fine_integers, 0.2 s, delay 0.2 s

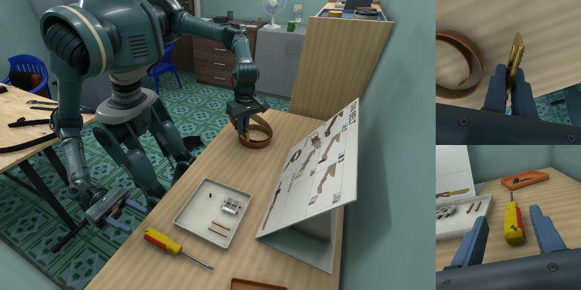R 327 -443 56, 100 -8 -1, -8 -100 1, 50. L 487 -34 120, 0 2 -100, -68 -74 -1, 8. Base. Camera 650 -655 568, -30 72 -63, 92 38 -1
32676,-44288,5579,21876,-764,21650,5024,48695,-3356,12005,-29106,11361,127,831,0,0,0

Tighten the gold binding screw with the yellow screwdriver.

32912,-44211,2347,21900,-770,21639,5024,48692,-3354,12002,-29096,11353,150,24,1,3,0
